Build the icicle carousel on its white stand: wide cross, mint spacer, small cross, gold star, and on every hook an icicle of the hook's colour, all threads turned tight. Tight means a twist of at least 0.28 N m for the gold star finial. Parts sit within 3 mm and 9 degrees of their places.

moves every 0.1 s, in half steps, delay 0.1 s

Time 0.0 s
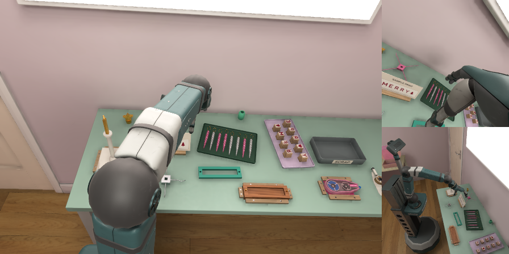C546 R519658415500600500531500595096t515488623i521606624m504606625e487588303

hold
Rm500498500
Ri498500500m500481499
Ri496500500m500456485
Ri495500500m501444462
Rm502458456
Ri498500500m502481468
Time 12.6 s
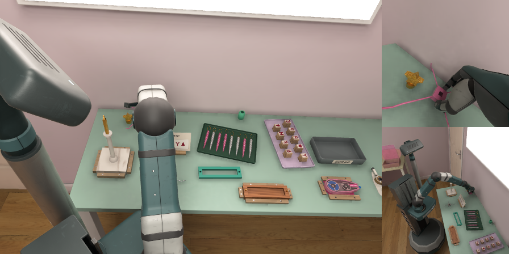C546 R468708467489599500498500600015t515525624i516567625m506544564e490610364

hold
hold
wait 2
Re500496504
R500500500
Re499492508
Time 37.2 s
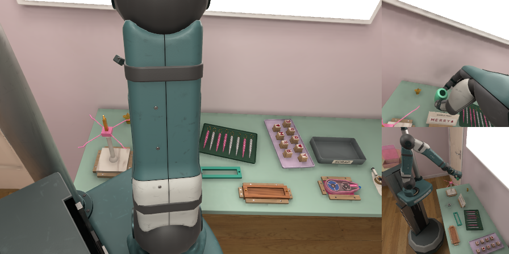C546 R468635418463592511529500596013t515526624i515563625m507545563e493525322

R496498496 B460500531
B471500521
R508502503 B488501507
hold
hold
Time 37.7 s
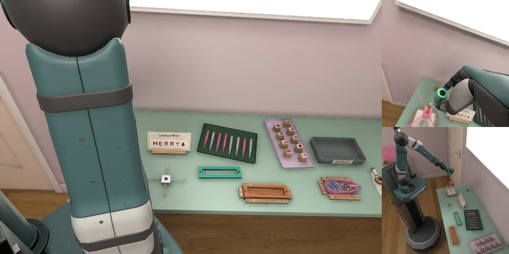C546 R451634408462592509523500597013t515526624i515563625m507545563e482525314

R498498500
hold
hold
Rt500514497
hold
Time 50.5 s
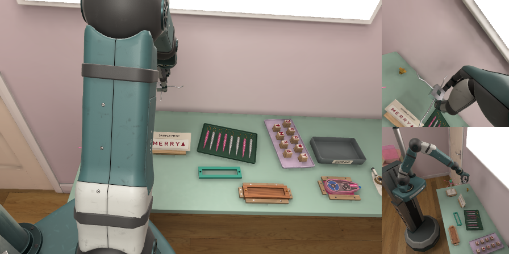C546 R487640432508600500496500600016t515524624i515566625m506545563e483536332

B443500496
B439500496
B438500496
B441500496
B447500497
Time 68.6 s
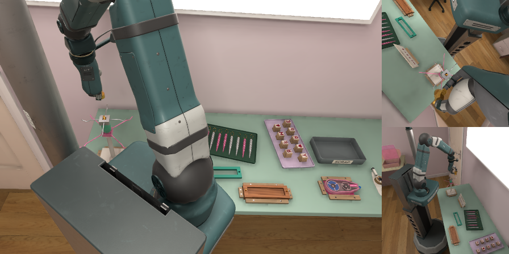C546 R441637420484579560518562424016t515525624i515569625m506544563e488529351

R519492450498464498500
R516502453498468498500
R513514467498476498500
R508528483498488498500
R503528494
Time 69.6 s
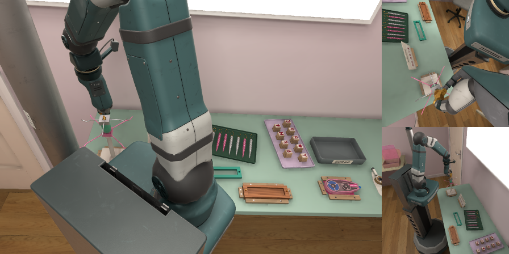C546 R445640407470580551541560431016t515525624i515569625m506544563e491526346

R502508498
R502518496502500502500
R502522496
R500520498
R500518498
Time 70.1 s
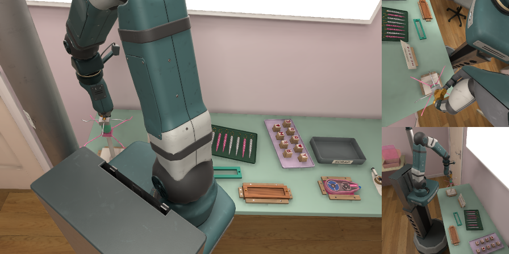C546 R445644407469580552540561431016t515525624i515569625m506544563e490527347

R500516500
R500510500
hold
hold
R496504500498520500500
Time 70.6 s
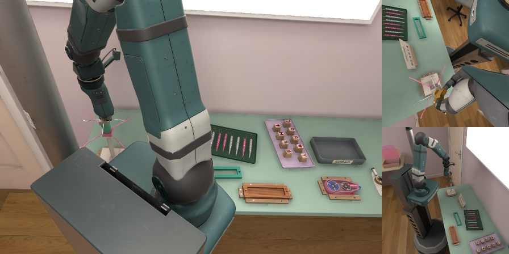C546 R445646407469579552540561432017t515525624i515569625m506544563e489527348

R492504499498546500500
R488504499500572500500
R486504499500590500500
R484504502500598500500
R484504504500602500500
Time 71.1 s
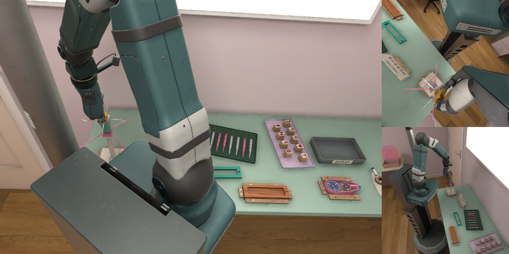C546 R444647407503580560496560420017t514524624i515568625m506544563e485529350

R485504509500606500500
R487504511500608500500
R491504513500608500500
R493504515500610500500
R496504518500614500500
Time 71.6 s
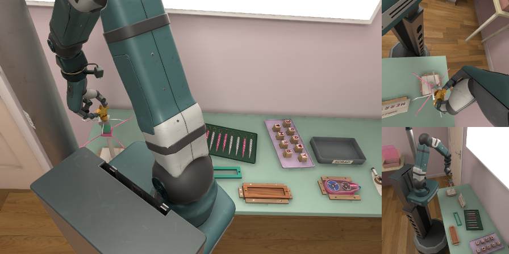C546 R442647408552580531431560460017t513524624i515568625m506544563e480533356

R500504520500616500500
R504502518500616500500
R508504517500616500500
R511504515500616500500
R515502511500618500500
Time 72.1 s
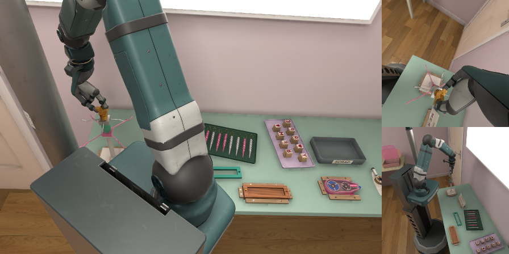C546 R442647410552580469432560541017t513524624i515568625m506544563e481535362

R517502510502618500500
R518504506502616500500
R520504500500614500500
R518502498500612500500
R517504494500610500500
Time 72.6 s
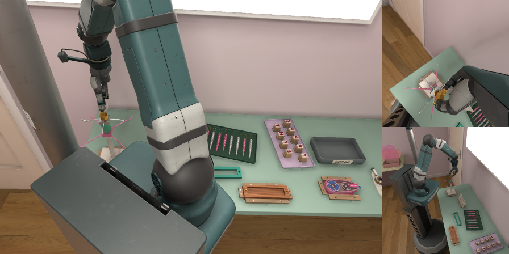C546 R444647411497580440503560580017t513524624i515568625m506544563e486532360

R517504490500608500500
R515502487500608500500t504514497i502489498m500501499
R511502485500606500500
R507504485500602500500
R503504484500600500500
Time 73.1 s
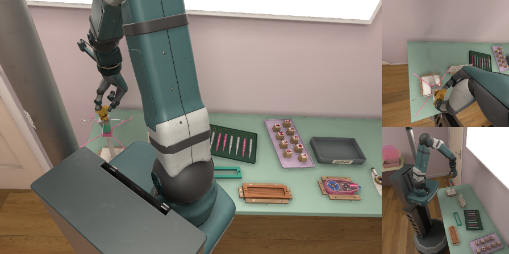C546 R446647410448580470568560541017t514524624i516568625m506545562e491529354

R501504484498598500500
R498504484498598500500
R496504484498596500500
R493504485498592500500
R493504489498578500500
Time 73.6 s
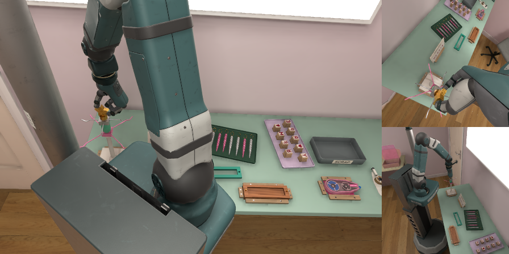C546 R446647408444580522574561472018t514524624i516568625m506545562e491527349

R493504493500558500500
R496504498500532500500
hold
hold
R500500500t504515496
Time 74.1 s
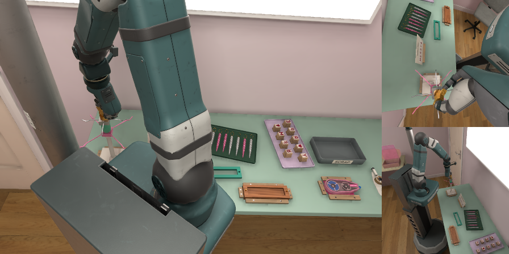C546 R446647407455579540560561447018t514524624i516568625m506545562e490527348

hold
hold
hold
R500500500
hold
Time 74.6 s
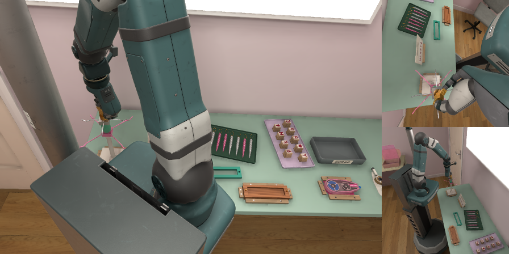C546 R445647407455580540560561447017t515525624i516568625m506545562e490527348

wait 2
Rt503514497
Rt501507499i500495499
Rt500499500i500501500
Rt500498500i500502500
Rt500496500i500504500
Rt500494500i500507500m500499503
Rt501494500m500498507
Rt500497500m500499508
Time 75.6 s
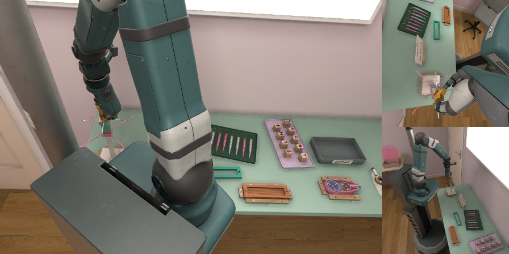C546 R445647407455580540560561447025t515519624i516575626m506545564e490527348

Rm500499507
R502500502500488500500m500500505
R501502506500466500500i499499500m500500504
R503502510500442500500
R505502513500422500500
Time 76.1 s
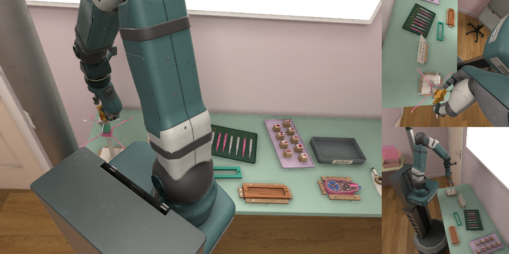C546 R445647408448580532568560459028t515517624i515577626m506543574e490527349

R505500513500412500500
R503500512500406500500
R499500512500404500500
R497500512500404500500
R495500514500404500500
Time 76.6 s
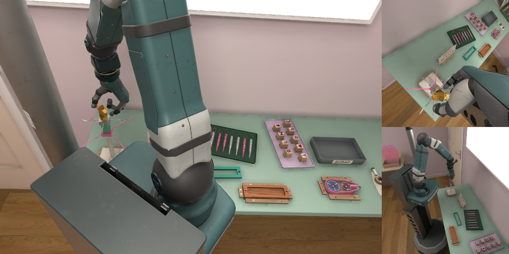C546 R446647409443580482576560524028t515517624i515576626m506543574e490529354

R493500511500400500500
R489500509502398500500
R487500507502396500500
R487500505500394500500
R486498505500392500500
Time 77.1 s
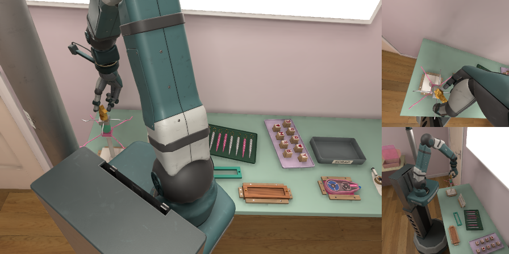C546 R445647410481580443525560576028t515517624i515576626m506543574e487532360

R484500501500390500500
R484500495500388500500
R489500493500400500500
R491500493500422500500
R496500498500450500500
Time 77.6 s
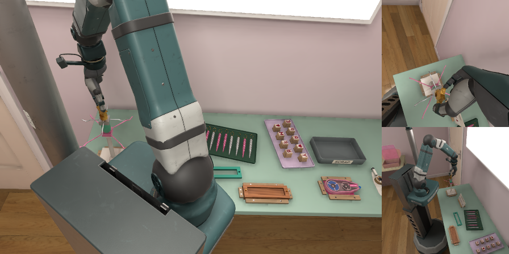C546 R443647410537580452451560563028t515517624i515576626m506543574e482535362

hold
R500498498500496500500
R500498498
hold
hold
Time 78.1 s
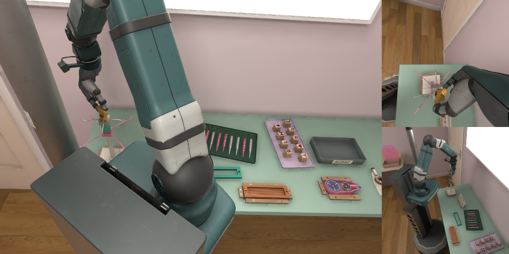C546 R443647410544580459442560555028t515517624i515576626m506543574e481535362

Rt500505500i500494500
hold
Rt500505500i500494500
Rt500504500i500498500
Rt500504500
Rt500501500
Rt500506499i501490498m500500499
Rt501513497i502483496m500500497
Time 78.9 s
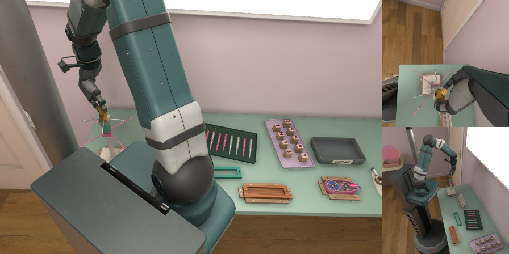C546 R443647410544580458442560555019t515523625i515571626m506543574e481535362

Rt502518495i503479494
Rm500500497
Rt502518495i503480494m500500497
Rm500500497
R502500500500506500500m500500497
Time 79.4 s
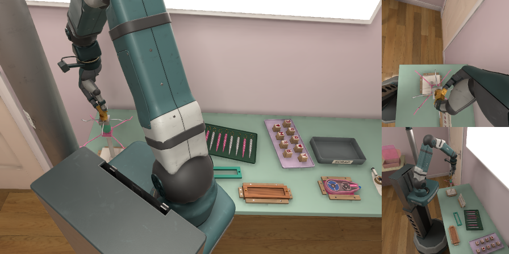C546 R443647410544580458442560555017t515525624i515569625m507543569e481535362

R504500502500528500500
R508500505500556500500m500500497
R512500505500584500500
R514500503500602500500m500500497
R516500501500610500500
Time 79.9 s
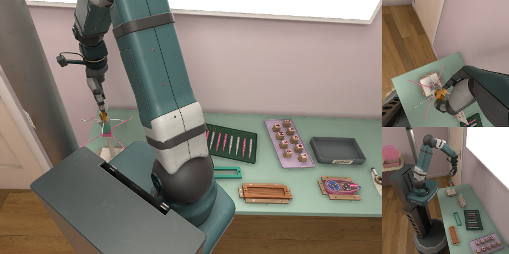C546 R444647411513580441483560578017t515524624i515569625m507544565e484534361

R516500499500610500500
R514500495500608500500m500501498
R513500491500606500500
R511500489500604500500
R509500489500594500500
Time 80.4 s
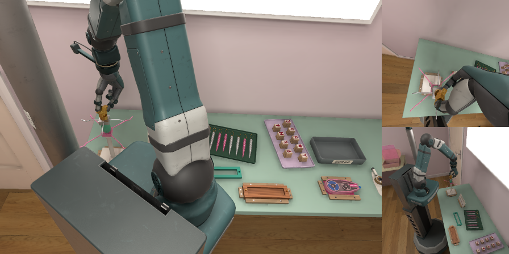C546 R445647410457580458557560556017t515524624i515569625m507544563e489530356

R505500490500568500500
R503500494500546500500
R500500496500534500500
R500500496500532500500
R501500494500532500500
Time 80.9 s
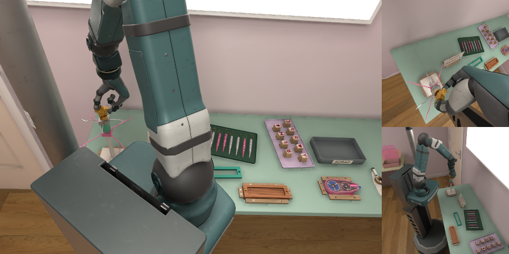C546 R446647409442580482576560524017t515524624i515569625m507545562e491528353

R501500494498532500500
R500500496498532500500
R500500496500530500500
R501500494500530500500
R501500494500532500500
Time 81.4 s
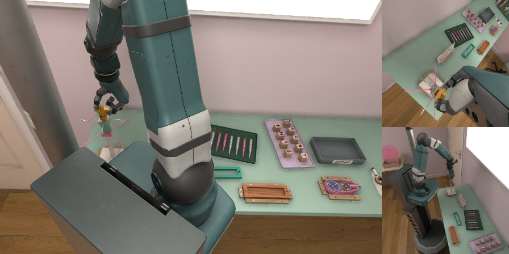C546 R446647409440580500580560501017t515524624i515569625m507545562e491528351

R498500496500532500500
R499500494500536500500
R497500492500558500500
R495500489500574500500
R497500492500556500500t503518495i502481495
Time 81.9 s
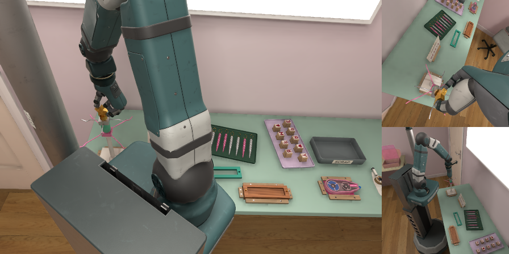C546 R445647408446580527571561464017t515524624i515569625m507545562e490527349

R498500496500530500500
R498500498500520500500
R498500498500518500500
R498500498500516500500
R498500500500514500500
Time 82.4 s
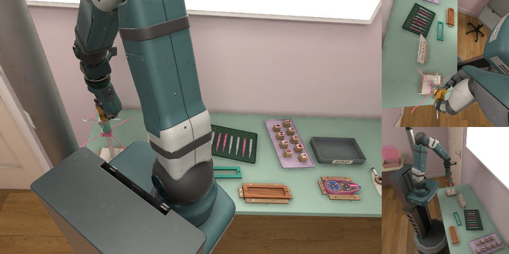C546 R445647408453580539561561450017t516524624i515569625m507545562e490527349

R498500500500508500500
R500500500
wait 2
Rt502513497i502486497
Rt501504499i501496499
Rt500499500i500501500
Rt500497500i500503500
Rt500495500i500506500m500500501
Rt500493500i500507500m500499505
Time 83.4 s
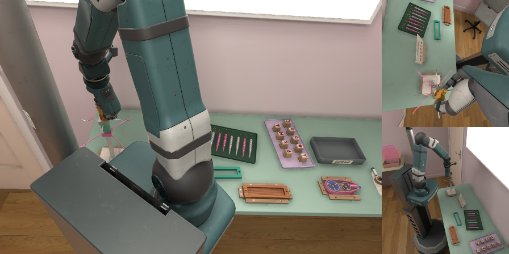C546 R445647408455580540560561447022t515521624i515573626m507545563e490527349

Rt500496500i501505500m500499506
Ri501501500m500500506
R500500500500496500500i500499500m500500506
R502500502500476500500m500500506
R505500507500454500500
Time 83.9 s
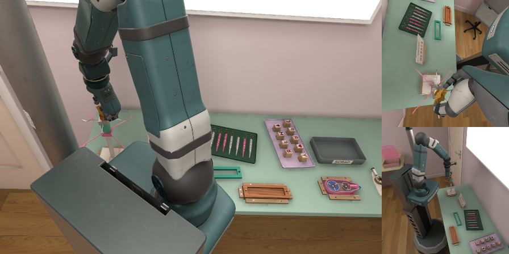C546 R445647408452580537564561452028t515517624i515576626m507543572e490527349

R507500509500430500500
R505500511500414500500
R503500514500406500500
R501500514500404500500
R499500514500402500500
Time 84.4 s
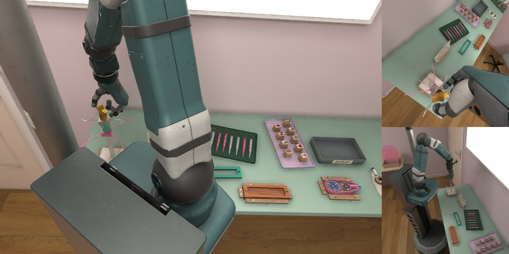C546 R446647409440580492579560511028t515517624i515576626m507544574e491528352

R495500512500400500500
R493498511500398500500
R489498511502396500500
R487500509502394500500
R487500507500392500500
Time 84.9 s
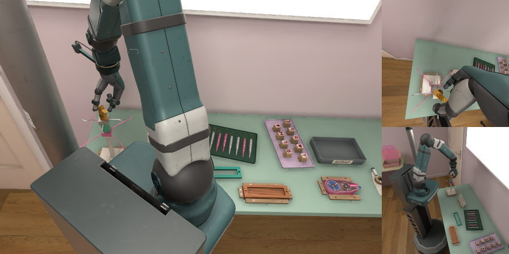C546 R445647411473580446536560571028t515517624i515576626m507544574e488531358

R486500505500390500500
R484500501500388500500
R484500495500388500500
R487500493500392500500
R491500493500408500500
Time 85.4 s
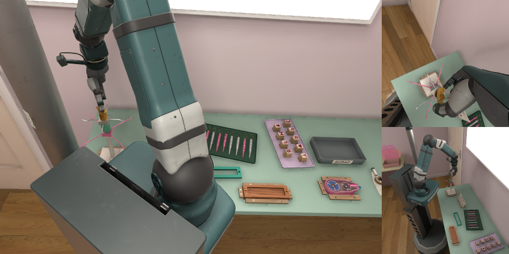C546 R443647410533580449457560567028t515517624i515576626m507544574e482534362

R494500495500432500500
R496500496500464500500
hold
hold
Rt499501500i500498500
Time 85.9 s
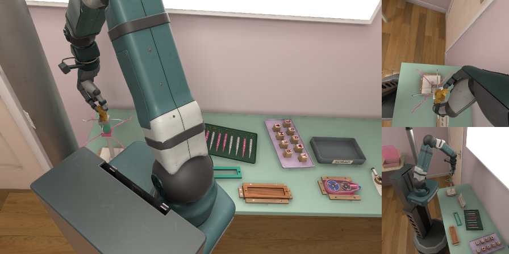C546 R442647410547580462438560550028t515517624i515576626m507544574e481535362

Rt499505500i500494500
Rt500505500
Ri500494500
Rt500504500i500494500
Ri500499499
Rt501500500i500497499
Rt501507499i502490498m500500499
Rt501513497i502483496m500500497
Rt501518496i503480495
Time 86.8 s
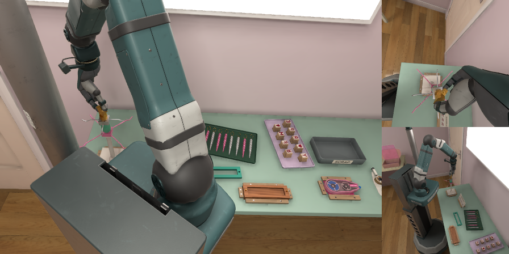C546 R442647410547580462438560550019t515522624i515569625m507544574e481535362

Rm500500497
R502498500i503481495m500500497
Rt501518496m500500497
Rm500500497
Rm500500497
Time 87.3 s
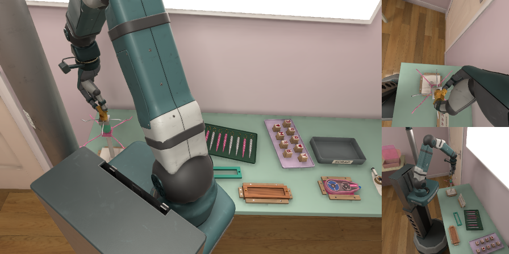C546 R442647410547580462438560551018t515523624i516568626m507544569e481535362

R502500500500516500500
R506500503500542500500m500500497
R510500505500572500500
R514500505500598500500
R518500504500610500500t504518495m500501498
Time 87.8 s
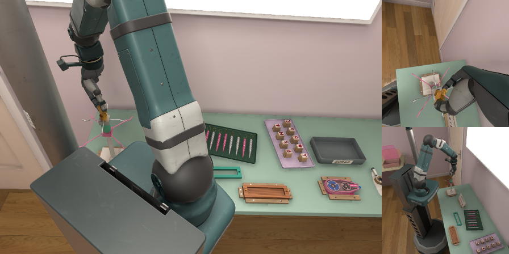C546 R443647411528580447463560571018t514524624i516568626m507544565e483534362

R518500502500612500500
R516500498500612500500
R515500493500610500500
R513500491500606500500
R511500489500604500500
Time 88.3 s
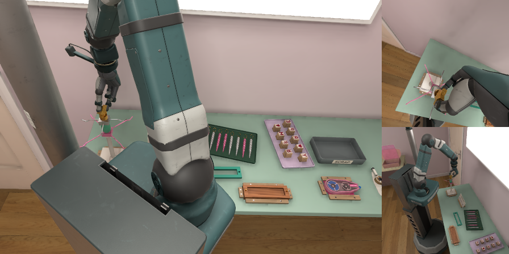C546 R445647410468580449542560568018t515524624i516568626m507545563e489530357

R507500487500604500500
R505500486500602500500
R503500486500600500500
R499500486498596500500
R499500488498580500500
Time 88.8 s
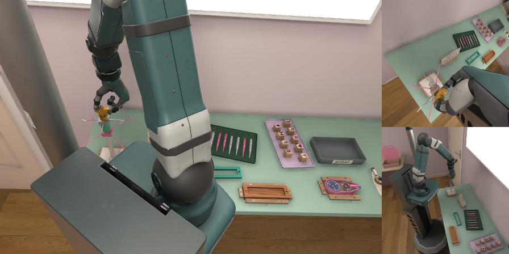C546 R446647409440580497579560505018t515524624i516568626m507545563e491528351

R499500492500554500500
R498500496500538500500
R498500496500532500500
R496500496500530500500
R496500498500530500500
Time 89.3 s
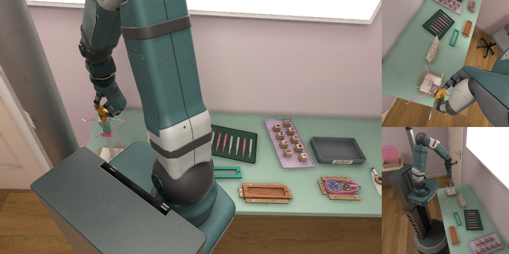C546 R446647408444580524573560469018t515524624i516568626m507545563e490527349

R496500496500536500500t504518495
R496500496500544500500
R496500496500536500500
R498500498500518500500
hold
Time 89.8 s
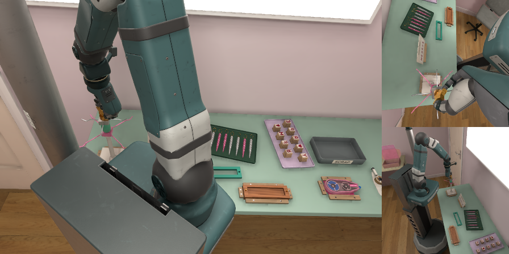C546 R445647407455580540560560447018t516524624i516568626m507545563e490527349

hold
Rt502512497i501487496
Rt500504499i500496499
Rt500499500i500501500
Rt500497500i500503500
Rt501495500i501506500m500500501
Rt500493500i500507500m500499505
Rt500496500m500500506
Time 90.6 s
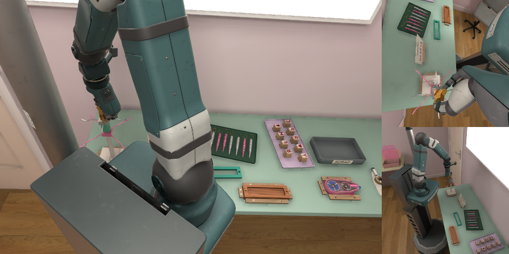C546 R445647408455580540560560447025t516519624i516573626m507545563e490527349

Rt499499500i499502500m500500506
R502500500500494500500m499500506
R502500502500476500500m499499505
R503500506500456500500
R505500511500432500500m500500502
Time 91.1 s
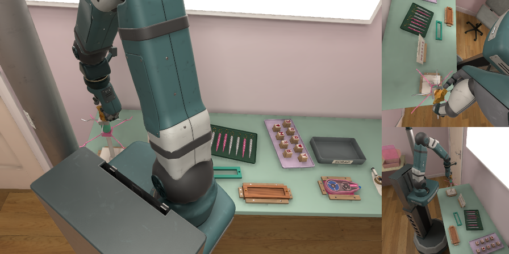C546 R445647408450580534566560455028t515517624i515577626m506543573e490527349

R505500513500416500500
R505498513500408500500
R501498512500406500500
R499500514500404500500
R497500514500404500500
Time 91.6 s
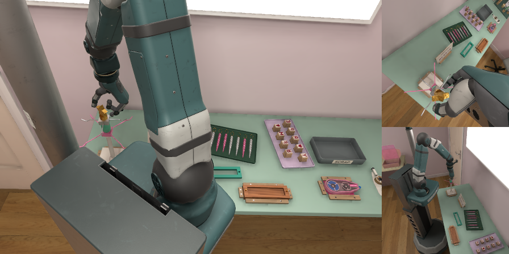C546 R446647409441580488578560516028t515517624i515577626m506544574e490529353

R493500511500402500500
R491500509502398500500
R489500509502396500500
R487500507500396500500
R486500505500394500500
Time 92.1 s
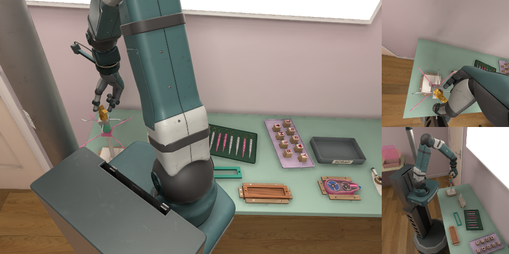C546 R445647411475580445533560573028t515517624i515577626m506544574e487532359

R484500501500392500500
R484498497500390500500
R486500495500394500500
R490500495500410500500
R494500495500434500500
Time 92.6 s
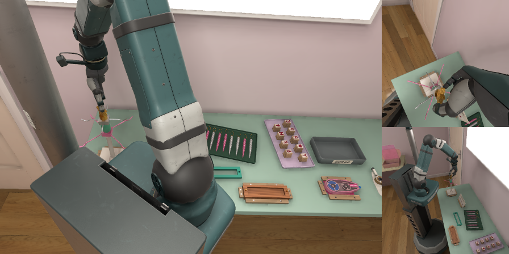C546 R443647411533580449457560567028t515517624i515577626m506544574e482535362

R496498496500466500500
R500500498500490500500
hold
hold
Rt500505500i500494500
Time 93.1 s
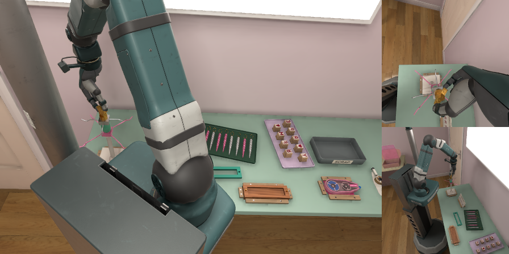C546 R443647411543580458443560556028t515517624i515577626m506544574e481535362

hold
Ri500494500
Rt500504500i500494500
Ri500499499
Rt500504500
Rt500507499i501489498m500500499
Rt501520494i503476493m500500497
Rt503532488i505465486
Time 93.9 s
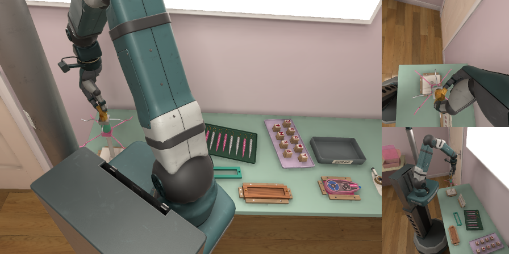C546 R443647410543580458443560556019t515523624i515570625m506544574e481535362

Rt503534487i505465485m500500497
Rm500500497
Rm500500497
R500500498m500500497
Rt504533487m500500497
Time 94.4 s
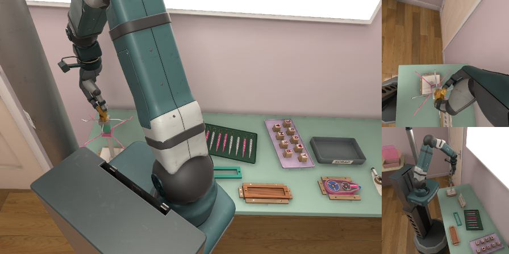C546 R443647411543580458443560556016t515525624i517568625m506544569e481535362

hold
Rm500500497
R500500500500506500500
R504500502500528500500
R508500505500554500500m500501498
